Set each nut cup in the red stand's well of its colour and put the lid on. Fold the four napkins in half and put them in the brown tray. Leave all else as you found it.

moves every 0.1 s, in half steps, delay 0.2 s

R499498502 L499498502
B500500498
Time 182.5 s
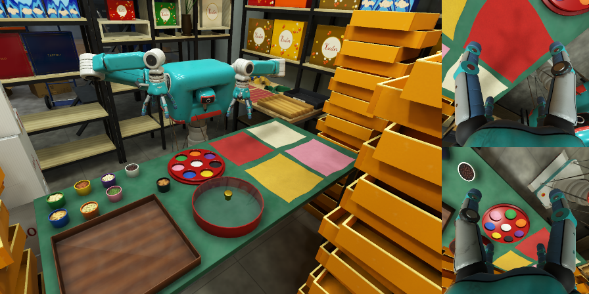C531 R436600491500600500582500557126t500427623i572500623m500572623r428500623e367561507 L527612522500600500418499443126t500573623i573500623m500427623r427500623e576570575

B500500492
L500496500 B500500483
B500500474
L496496501 B500499467
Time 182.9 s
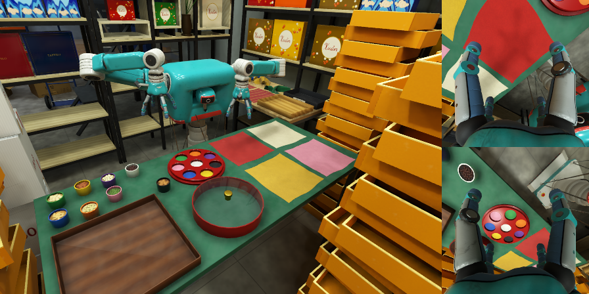C531 R435601491500600500583500556126t500427623i572500623m500572623r428500623e367561507 L526613521499600500418499443126t500573623i573500623m500427623r427500623e576570574

R498496501 B500498459
B500497453
R498498501 L498498501 B500495447
B500494442
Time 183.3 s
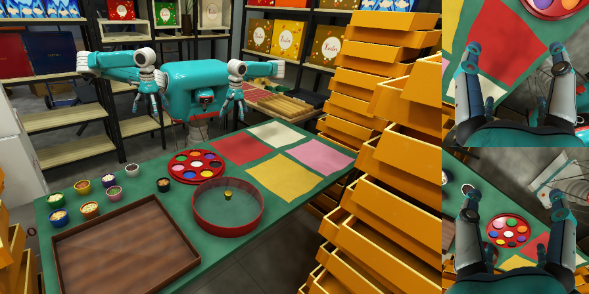C531 R424600496500600500588500547126t500427623i572500623m500572623r428500623e359561518 L517612516499600500412499453126t500573623i573500623m500427623r427500623e573570564

B500492437
R498498501 B500490432
B501487427
B501485423
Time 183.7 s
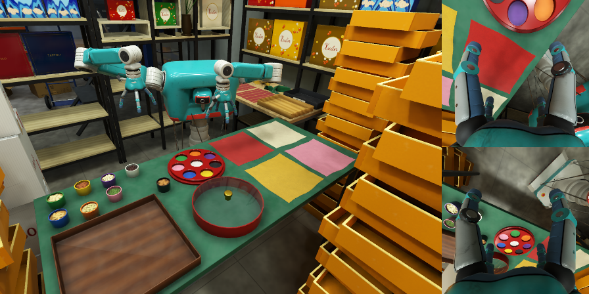C531 R406600507500600500595500530126t500427623i572500623m500572623r428500623e346561539 L502612510499600500405499469126t500573623i573500623m500427623r427500623e566570548

L498498501 B502483421
B503480420
B504478420
R498498501 B504475425
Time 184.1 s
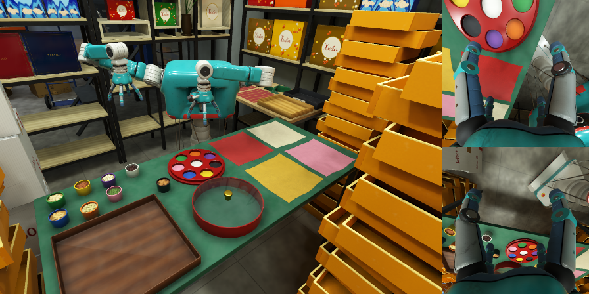C531 R386600525500600500600500507126t500427623i572500623m500572623r428500623e336561569 L480612506499600500400499492126t500573623i573500623m500427623r427500623e552570528

B504473430
B504470433
B504467435
R500498500 B503465438
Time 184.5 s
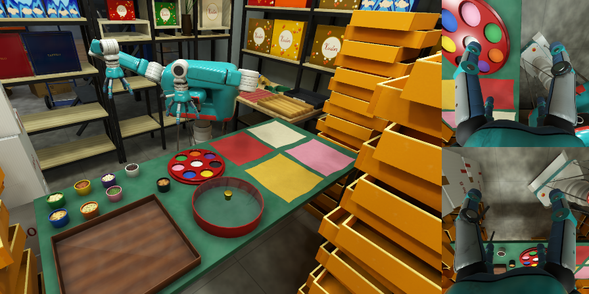C531 R370600548500600500598500481126t500427623i572500623m500572623r428500623e333561604 L456612505499600500402499518126t500573623i573500623m500427623r427500623e531570508

B502462447
B502460450
B502458454
B501455464
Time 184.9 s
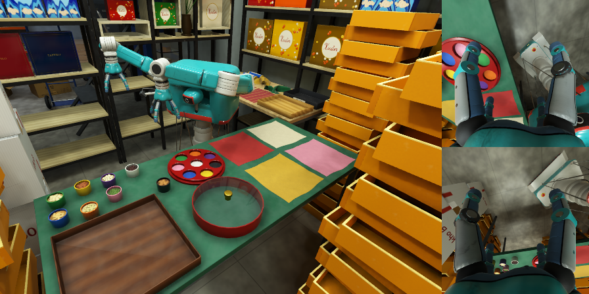C531 R361600570500600500591500459126t500427623i572500623m500572623r428500623e337561634 L435612509499600500408499540126t500573623i573500623m500427623r427500623e508570495

B500454470
B500452475
R500498500 B499451478
B499449487
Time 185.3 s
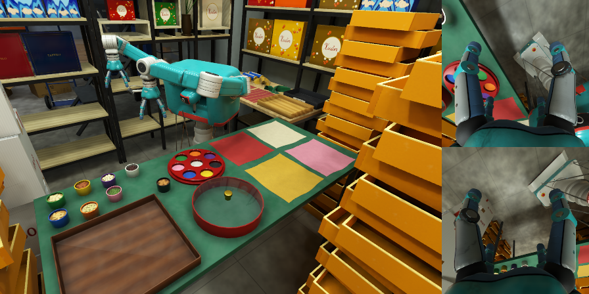C531 R357600585500600500584500446126t500427623i572500623m500572623r428500623e345561653 L421612514499600500415499553126t500573623i573500623m500427623r427500623e490570489

B498448491
B498447498
R500498500 B499447504
B507447504
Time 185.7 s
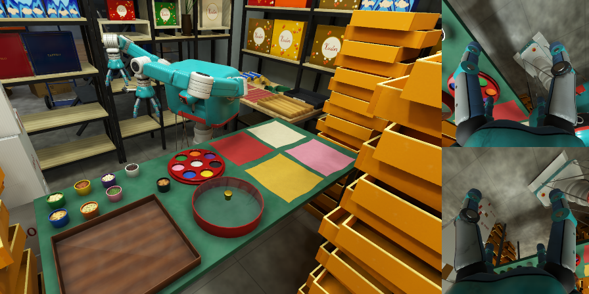C531 R356600591500600500581500441126t500427623i572500623m500572623r428500623e349561662 L415612516500600500419499558126t500573623i573500623m500427623r427500623e481570486

L501498502 B521447512
R496500495 B535447518
B545448521
B551449522
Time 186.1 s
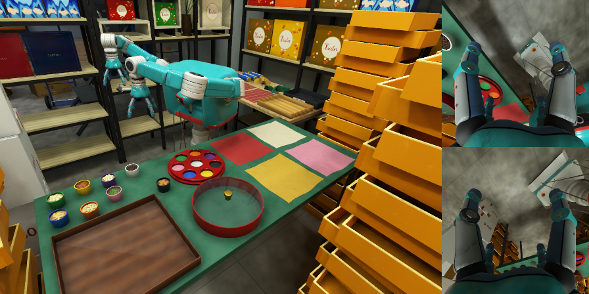C531 R352600589499600499579500438126t500427623i572500623m500572623r428500623e347561661 L409612512499600500421499561126t500573623i573500623m500427623r427500623e475570482

B553450522
L502496501 B549451522
B541452522
B530452523
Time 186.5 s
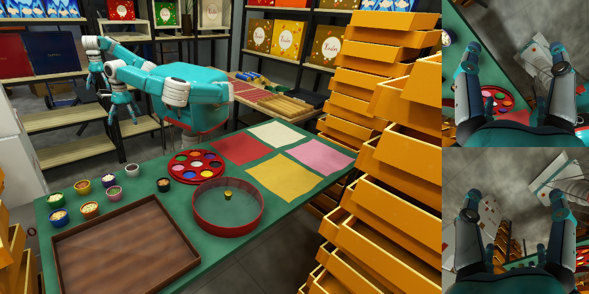C531 R337601570500600500579500438126t500427623i572500623m500572623r428500623e334561643 L394612493499600500421499561126t500573623i573500623m500427623r427500623e461570464

B516452524
B504452526
B499452532
B496454528
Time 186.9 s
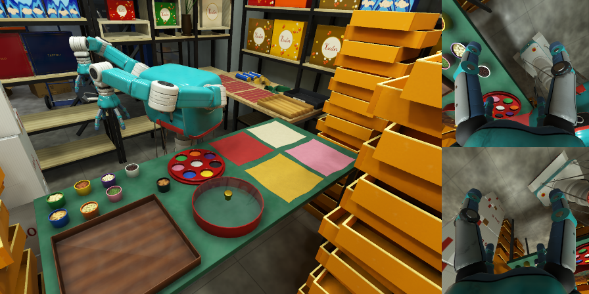C531 R330601561500600500579500438126t500427623i572500623m500572623r428500623e325561632 L387613484500600501421499561126t500573623i573500623m500427623r427500623e452570452

B495455524
R501498502 B495456524
B495458527
B495459539
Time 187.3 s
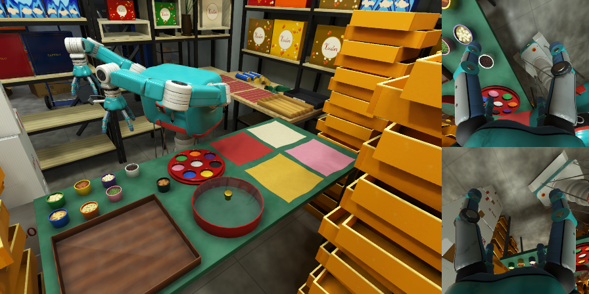C531 R331601549500600500585500447126t500427623i572500623m500572623r428500623e318561619 L396612479499600500414499552126t500573623i573500623m500427623r427500623e463570454

L502498499 B495460547
R501498498 B496462552
B496464557
B495466565
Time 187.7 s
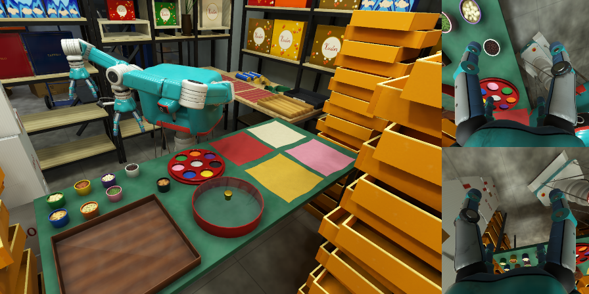C531 R334600534500600500591500460126t500427623i572500623m500572623r428500623e312561604 L408612474499600500408499540126t500573623i573500623m500427623r427500623e477570458

L504498499 B495468568
B496471563
B497474569
R502498499 B497476575
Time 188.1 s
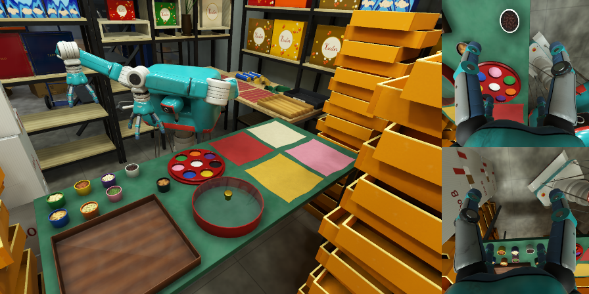C531 R342600513500600500598500480126t500427623i572500623m500572623r428500623e306561577 L428612470499600500402499519126t500573623i573500623m500427623r427500623e498570468

B497478579
B498481578
B499484578
B500486579
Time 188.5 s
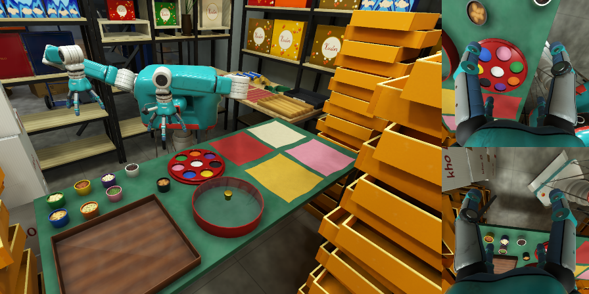C531 R357600492500600500600500503126t500427623i572500623m500572623r428500623e307561546 L450612470499600500400499496126t500573623i573500623m500427623r427500623e518570484

B501489580
B501491578
R500498500 B501494575
B502496570
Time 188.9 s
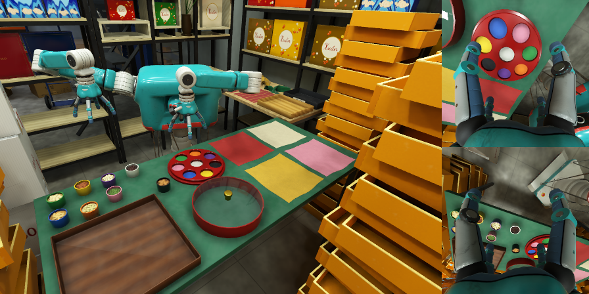C531 R375600475500600500597500525126t500427623i572500623m500572623r428500623e314561517 L470612474499600500403499474126t500573623i573500623m500427623r427500623e534570503

L501498502 B503498563
R500498500 B503500560
B503502553
L500496500 B503504545
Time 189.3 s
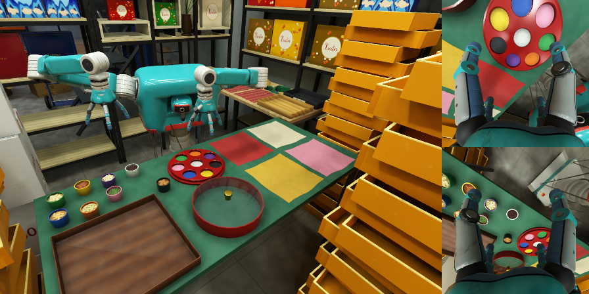C531 R394600462500600500590500543126t500427623i572500623m500572623r428500623e326561491 L488612480499600500410499456126t500573623i573500623m500427623r427500623e544570522

B502506537
B501507529
B501508521
R497496503 B501509513
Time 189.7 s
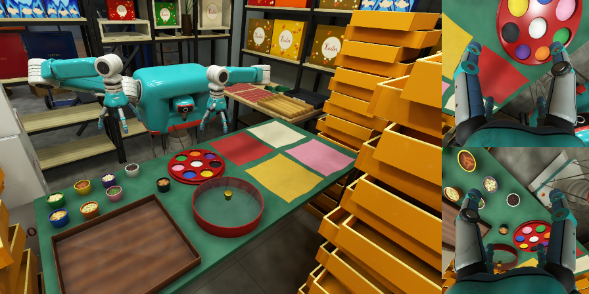C531 R407601456500600500584500555126t500427623i572500623m500572623r428500623e338561475 L498612485499600500417499445126t500573623i573500623m500427623r427500623e549570535

R495496504 L496498501
hold
hold
hold
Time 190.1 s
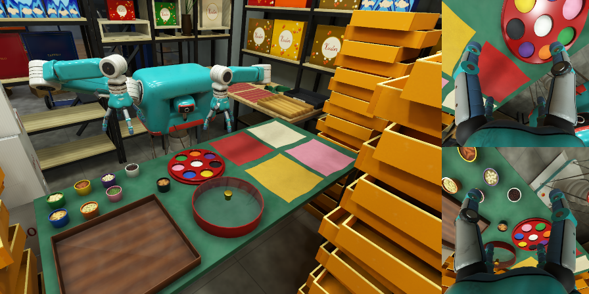C531 R411600455500600500582500557126t500427623i572500623m500572623r428500623e341561470 L501613486499600500419499442126t500573623i573500623m500427623r427500623e550570539

hold
hold
R499498502t500501500i499500500m500499500r501500500 B500500500
R499506502t500509500i491500500m500491500r509500500 L507496508
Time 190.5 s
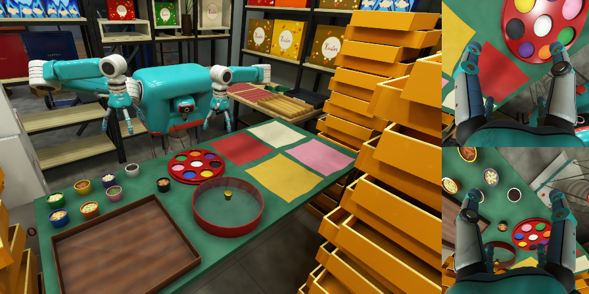C531 R411600454500600500582500557126t500427623i572500623m500572623r428500623e341561470 L501612486499600500419499442126t500573623i573500623m500427623r427500623e550570539

R498514501t500512500i488500500m500488500r512500500 L518496518
R498526501t500511499i489500499m500489499r511500499 L530496531
R499536502t500508499i490500499m500490499r510500499 L541494538
R499542502t500506500i489500500m500489500r511500500 L546494542
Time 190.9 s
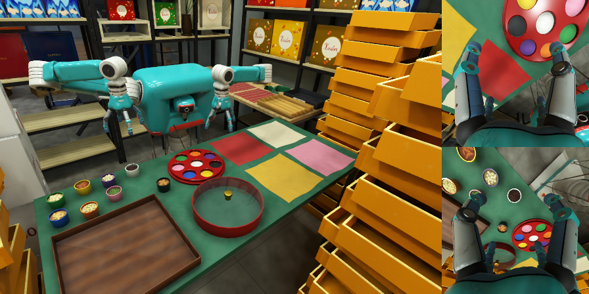C531 R411603454500600500582500557111t500438623i562500624m500562624r438500624e341562470 L503612489500600500419499442126t500573623i573500623m500427623r427500623e552570541

R496544501t500505500i495500500m500495500r505500500 L547494546
R496544501t500505500i495500500m500495500r505500500 L547494546
R499544502t500506500i495500500m500495500r505500500 L547494546
R499546502t500498500 L549494546
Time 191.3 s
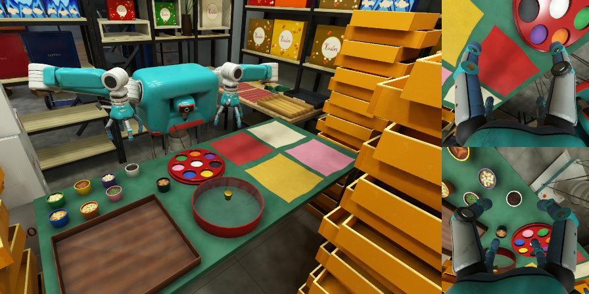C531 R410613454500600500582500557093t500446623i552500623m500552623r448500623e340563470 L513612498499600499419499442126t500573623i573500623m500427623r427500623e562571549

R498544501t500502501i489500500m500489500r511500500 L549494546
R496544501t500503500i499500500m500499500r501500500 L547494546
R496544501t500502500i501500500m500501500r499500500 L547494546
R496544501502500499500t500503500 L547494546502500499500
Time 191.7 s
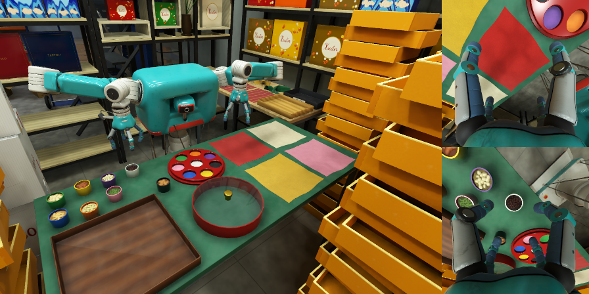C531 R410623454500600499582501557082t500448624i545500623m500545623r455500623e339565470 L524611508499600499419499442126t500573623i573500623m500427623r427500623e570571561

R499544502t500502500 L549494546
R499538502 L549494546
R498528501 L547494546
R498520501 L547494546
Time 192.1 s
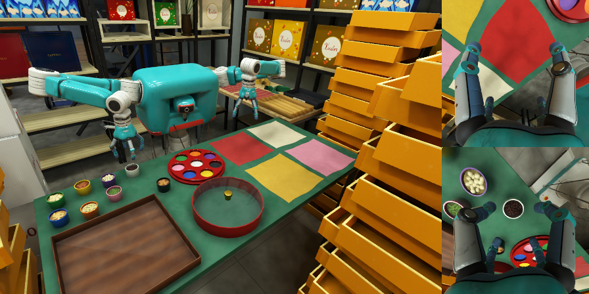C531 R409633454500600500582500557081t500452623i547500623m500547623r453500623e340567469 L535610517499600500419499442126t500573623i573500623m500427623r427500623e577572573

R498512501 L547494546
L549494546
L547494544e506496563
R501498502 L541494540e503492558
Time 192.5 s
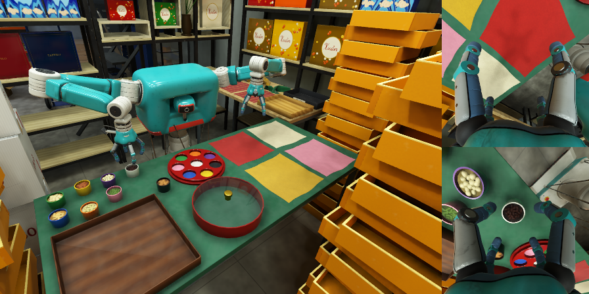C531 R409637454500600500582500557081t500452623i547500623m500547623r453500623e340567468 L545609527500600500419499442126t500573623i573500623m500427623r427500623e581572587

L533496532
L523496522
L515496514
hold
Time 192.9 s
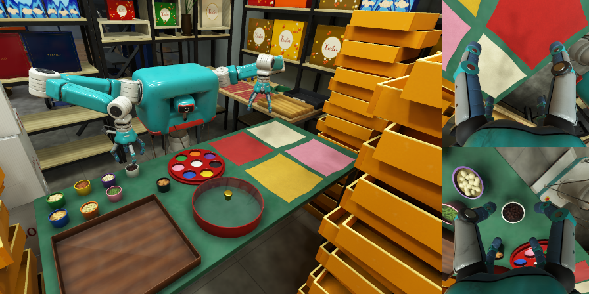C531 R409637454500600500582500557081t500452623i547500623m500547623r453500623e340567468 L554609535500600500419499442126t500573623i573500623m500427623r427500623e582571599

hold
hold
hold
R498496501
R498494501 L499496502
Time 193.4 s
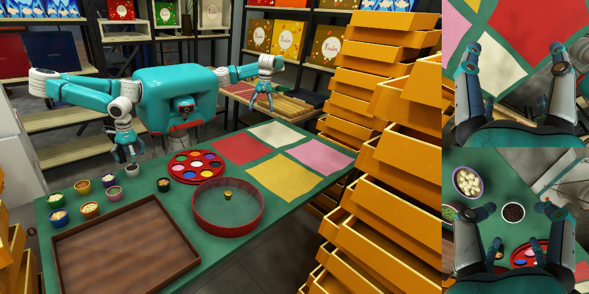C531 R409638454500600500582500557081t500452623i547500623m500547623r453500623e340567468 L555609536500600500419500442126t500573623i573500623m500427623r427500623e582571602

hold
hold
hold
R498506501
R498514501
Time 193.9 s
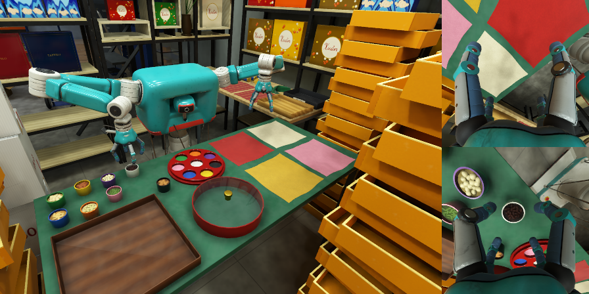C531 R409637454500600500582500557081t500452623i547500623m500547623r453500623e340567468 L555608536500600500419500442126t500573623i573500623m500427623r427500623e582571602

R498524501
R498532501
R498538501
R498540499
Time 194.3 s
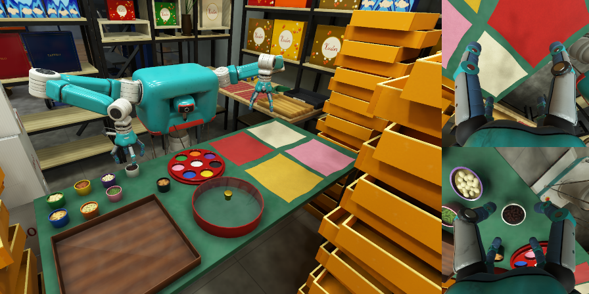C531 R409640454500600500582500557081t500452623i547500623m500547623r453500623e341568467 L555608536500600500419500442126t500573623i573500623m500427623r427500623e582571602

R499534498
R499528498
R498518501
R498510501
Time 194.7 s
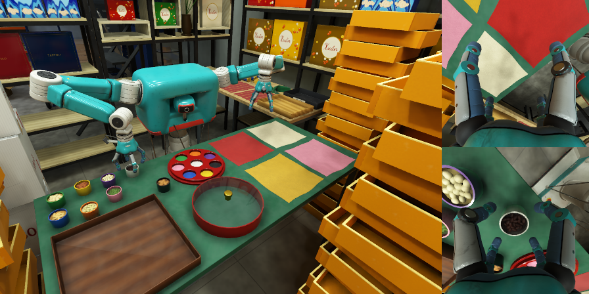C531 R409649454500600500582500557081t500452623i547500623m500547623r453500623e342570465 L555608536500600500419500442126t500573623i573500623m500427623r427500623e582571602

hold
hold
hold
Rt500505500i495500500m500495500r505500500
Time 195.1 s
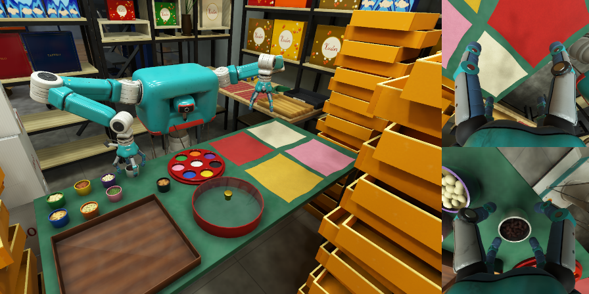C531 R409652454500600500582500557081t500452623i547500623m500547623r453500623e343570464 L555608536500600500419500442126t500573623i573500623m500427623r427500623e582571602

hold
Rt500505500i495500500m500495500r505500500
Rt500505500i495500500m500495500r505500500
Rt500505500i495500500m500495500r505500500
Rt500505500i495500500m500495500r505500500
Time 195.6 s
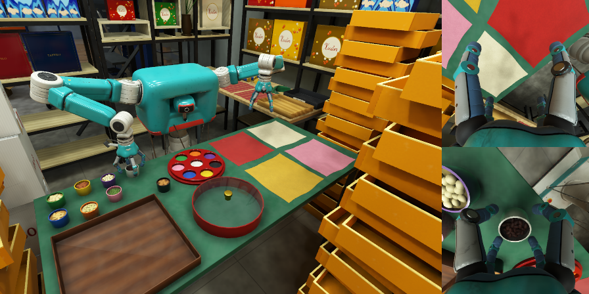C531 R409652454500600500582500557072t500457623i543500623m500543623r457500623e343570464 L555608536500600500419500442126t500573623i573500623m500427623r427500623e582571602

Rt500505500i495500500m500495500r505500500
Rt500505500i495500500m500495500r505500500
Rt500506500i495500500m500495500r505500500
Rt500506500i495500500m500495500r505500500
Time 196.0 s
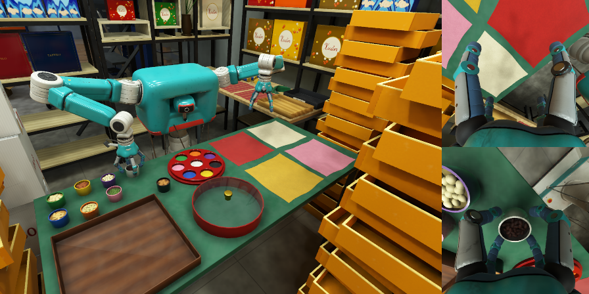C531 R409652454500600500582500557061t500463623i538500623m500538623r462500623e343570464 L555608536500600500419500442126t500573623i573500623m500427623r427500623e582571602

Rt500506500i495500500m500495500r500500499
Rt500506500i495500500m500499500r499500500
Rt500500499i495500500
Rt500503499i499500500m500497499r501500500
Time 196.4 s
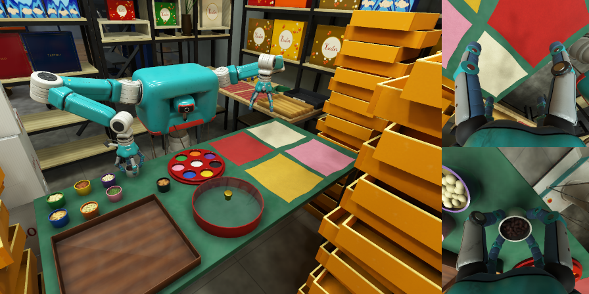C531 R409652454500600500582500557051t500469624i532500623m500534624r466500623e343570464 L555608536500600500419500442126t500573623i573500623m500427623r427500623e582571602

Rt500506498i494500498m500491498r507500499
Rt500511497i489500496m500486496r512500497
Rt500512496i486500495m500484495r514500496
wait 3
R500488500
R500474500
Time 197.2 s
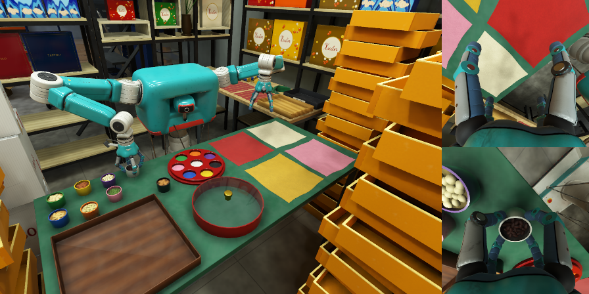C531 R409652454500600500582500557048t500471623i529500623m500533623r467500623e343570464 L555608536500600500419500442126t500573623i573500623m500427623r427500623e582571602

R501458502
R503446503500498500500
R518446505500496500500
R534454509500492500500e525482486
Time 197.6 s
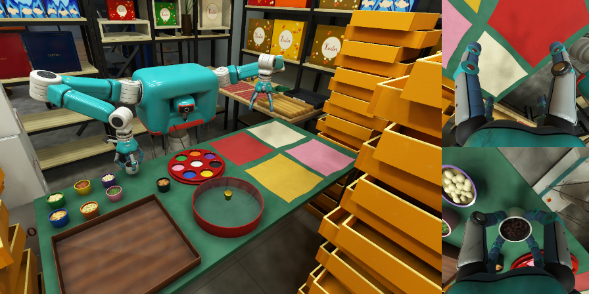C531 R409646454500600500582500557048t500471623i529500623m500533623r467500623e342569465 L555608536500600500419500442126t500573623i573500623m500427623r427500623e582571602

R550472512500488500500e546478472
R557486514500486500500e554486463
R560494518500484500500e561490461
R560496518500484500500e566488463
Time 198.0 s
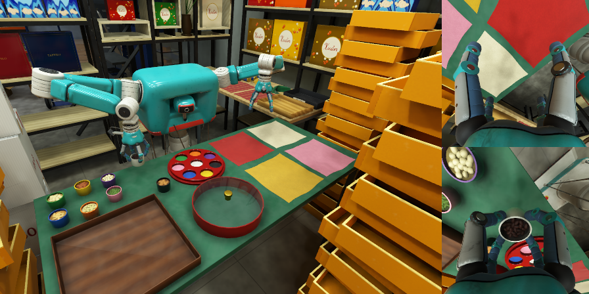C531 R418638456500600500578500563048t500471623i529500623m500533623r467500623e347566463 L555608536500600500419500442126t500573623i573500623m500427623r427500623e582572602

R561496515500484500500
R561496515499484498500
R562496517499482498500
R562496517500482500500
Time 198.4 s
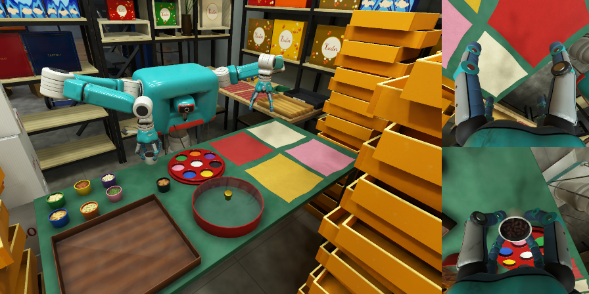C531 R431638459500600500569500572048t500471623i529500623m500533623r467500623e360563455 L555608536500600500419500442126t500573623i573500623m500427623r427500623e582571602

R561496515500484500500
R561496515500484500500
R559496516500484500500
R561494515499484498500
